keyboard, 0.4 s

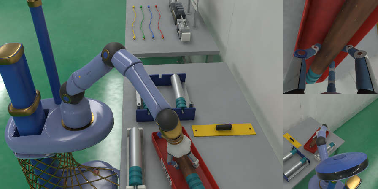R 155 856 700, 33 94 9, 91 -34 25, 59, tips 0 -38 151, 30 22 150, -30 22 150. Base. Camera 913, -1 60 80, 100 2 0

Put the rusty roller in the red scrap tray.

> f18 x15
